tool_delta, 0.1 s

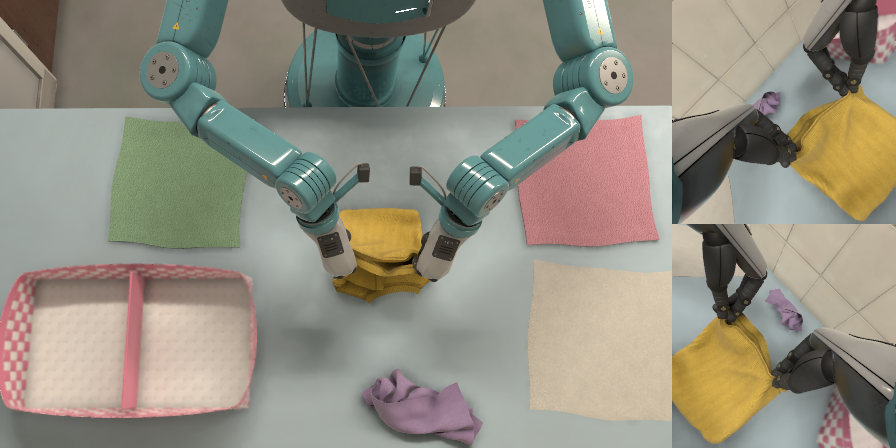R 12 1150 224, 9 98 16, 24 14 -96, 0, tips 13 42 125, 21 49 125, 2 48 124. L 147 1152 219, -8 98 16, 25 -14 96, 0, tips 16 -44 125, 23 -55 127, 5 -39 121. Base. Camera 2042, 0 97 23, 100 0 0

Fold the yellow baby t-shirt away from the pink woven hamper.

R506481489502500500500t506533484i498479489m503492495 L505520488498500501500t503466483i495526488m500502498 B500500500
